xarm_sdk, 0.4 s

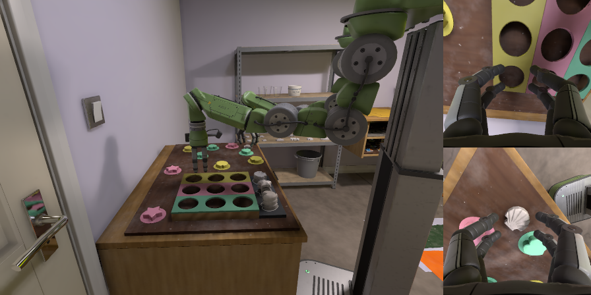R 547 -316 49, 0 0 -100, -95 31 0, 62, tips 18 -39 147, 18 39 147, -18 39 147, -18 -39 147. L 581 197 105, 0 0 -100, -51 86 0, 41, tips 19 29 146, 18 -29 147, -18 -30 147, -18 29 147. Base. Camera 171 895 456, 39 -86 -33, -91 -40 -3
right.set_servo_cartesian([547.3, -316.1, 49.4, 179.9, 0.3, -108.4])
right.set_gripper_position(416)
right.move_thumb(18.2, -38.8, 146.7)
right.move_index(18.4, 38.9, 146.8)
right.move_middle(-18.4, 38.5, 146.6)
right.move_ring(-18.4, -38.8, 146.9)
left.set_servo_cartesian([581.2, 196.6, 104.9, -179.9, -0.2, -149.6])
left.set_gripper_position(278)
left.move_thumb(18.6, 28.7, 146.5)
left.move_index(18.4, -28.5, 146.7)
left.move_middle(-18.4, -29.6, 147.0)
left.move_ring(-18.4, 28.9, 146.7)
base.move(0.0, 0.0, 0.0)

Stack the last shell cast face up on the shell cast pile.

right.set_servo_cartesian([546.7, -316.7, 28.9, 180.3, 0.0, -108.7])
right.set_gripper_position(421)
right.move_thumb(18.2, -39.4, 146.7)
right.move_index(18.4, 39.2, 146.8)
right.move_middle(-18.4, 38.9, 146.6)
right.move_ring(-18.4, -39.1, 146.9)
left.set_servo_cartesian([581.3, 196.3, 105.0, -179.9, -0.2, -149.6])
left.set_gripper_position(277)
left.move_thumb(18.6, 28.8, 146.5)
left.move_index(18.4, -28.8, 146.8)
left.move_middle(-18.4, -29.4, 147.0)
left.move_ring(-18.4, 28.5, 146.6)
